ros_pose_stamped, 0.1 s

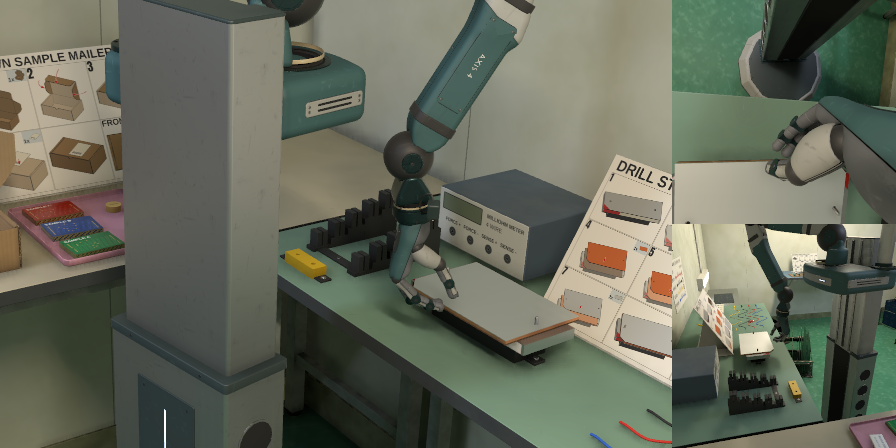R 246 -183 88, 49 -53 -69, -44 53 -72, 14, tips 15 33 125, 21 60 125, 4 63 126. Base. Camera -1028 -1142 849, 67 63 -38, 70 -72 5
pose: {position: {x: 0.2457, y: -0.1834, z: 0.0884}, orientation: {x: -0.319, y: 0.864, z: -0.362, w: 0.148}}
gripper: {position: 0.0139}
thumb: {thumb_x: 0.0150, thumb_y: 0.0327, thumb_z: 0.1247}
index: {index_x: 0.0212, index_y: 0.0604, index_z: 0.1254}
middle: {middle_x: 0.0044, middle_y: 0.0629, middle_z: 0.1258}
base: {forward: 0.0000, left: 0.0000, turn_left: 0.000}

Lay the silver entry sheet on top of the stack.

pose: {position: {x: 0.2435, y: -0.1837, z: 0.0994}, orientation: {x: -0.316, y: 0.865, z: -0.362, w: 0.146}}
gripper: {position: 0.0128}
thumb: {thumb_x: 0.0146, thumb_y: 0.0321, thumb_z: 0.1248}
index: {index_x: 0.0212, index_y: 0.0602, index_z: 0.1250}
middle: {middle_x: 0.0044, middle_y: 0.0610, middle_z: 0.1258}
base: {forward: -0.0001, left: 0.0000, turn_left: 0.000}
